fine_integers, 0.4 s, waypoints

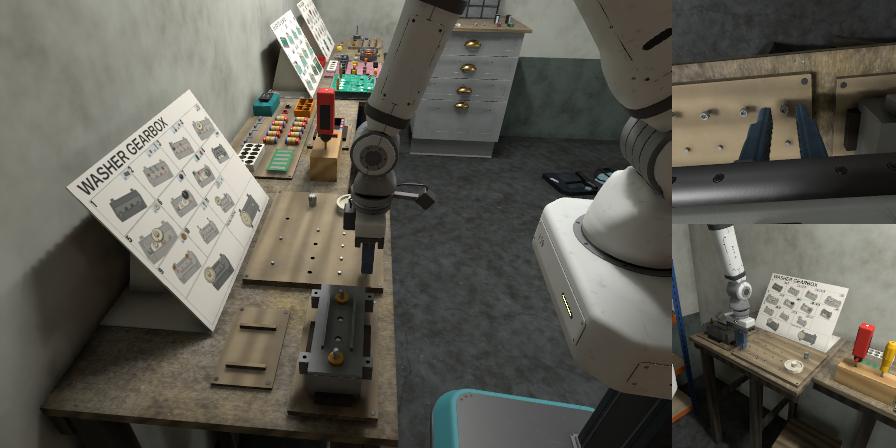R 466 1 35, 0 0 -100, -8 100 0, 22. Base. Camera 429 581 517, 13 -81 -57, -99 -17 1
46599,66,3513,-1302,31366,-41,2224,0,0,0

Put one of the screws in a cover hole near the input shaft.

46605,72,2039,-1302,31371,-49,2224,17,2,0
